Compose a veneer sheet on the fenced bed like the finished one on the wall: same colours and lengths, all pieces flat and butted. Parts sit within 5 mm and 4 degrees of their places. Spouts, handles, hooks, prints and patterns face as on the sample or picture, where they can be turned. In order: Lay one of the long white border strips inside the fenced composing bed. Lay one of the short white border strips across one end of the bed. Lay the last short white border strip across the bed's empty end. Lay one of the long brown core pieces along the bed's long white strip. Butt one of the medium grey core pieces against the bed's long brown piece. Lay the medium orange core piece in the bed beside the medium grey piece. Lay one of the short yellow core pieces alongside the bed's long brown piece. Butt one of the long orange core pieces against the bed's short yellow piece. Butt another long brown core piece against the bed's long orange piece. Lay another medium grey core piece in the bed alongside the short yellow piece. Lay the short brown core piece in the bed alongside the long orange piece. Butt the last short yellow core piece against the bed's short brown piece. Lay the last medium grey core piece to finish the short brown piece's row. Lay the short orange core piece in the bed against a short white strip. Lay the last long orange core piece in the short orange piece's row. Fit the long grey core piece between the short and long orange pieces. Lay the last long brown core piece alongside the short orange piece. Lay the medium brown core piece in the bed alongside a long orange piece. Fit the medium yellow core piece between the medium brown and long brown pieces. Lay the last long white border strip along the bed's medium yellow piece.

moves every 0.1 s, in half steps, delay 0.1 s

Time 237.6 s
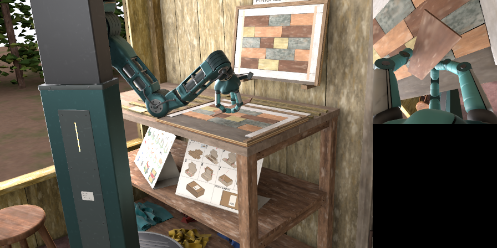C517 R534598595508596526467527410034t500440655i507504645m493504645e471582583

R452528426508564548500
R470522430505552534500
R489524437502532520500
R504526446
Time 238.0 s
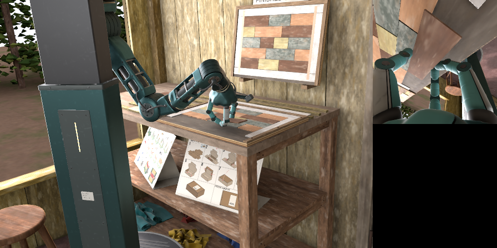C517 R525604579490594532426514435034t500440655i507504645m493504645e466584577

R507520467
R505514488
R500508498
hold
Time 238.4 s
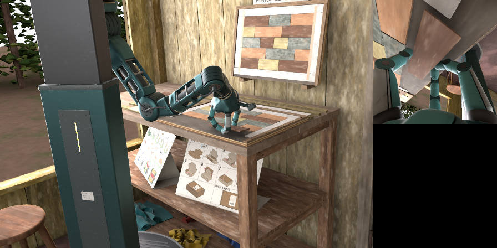C517 R526608573489594532424513436034t500440655i507504645m493504645e466582574

hold
hold
R504504500502500506500
R508506499505498512500
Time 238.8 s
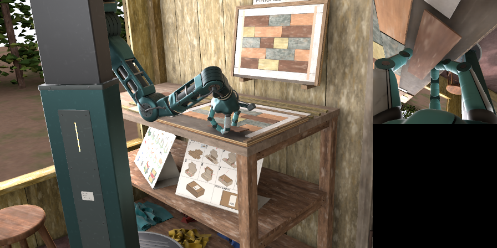C517 R526608573489594532424513436034t500440655i507504645m493504645e466583574

R506504500505498510500
R502502500502498504500
hold
hold
